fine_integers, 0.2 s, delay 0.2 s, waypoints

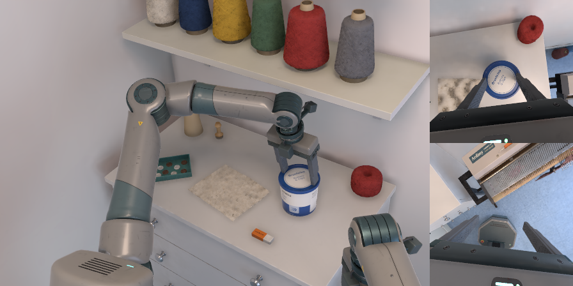R 521 14 169, 0 0 -100, 0 -100 0, 128. L 569 515 125, 18 14 -97, 64 -77 0, 84. Camera 200 -511 1113, 11 78 -62, 97 -22 -10
52070,1395,16924,31409,-16,-5,12800,56917,51466,12466,-28660,-10346,-3351,8424

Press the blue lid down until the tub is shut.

52331,1530,16851,31406,-21,-10,12800,55739,50401,15148,-28771,-10316,-3186,8423
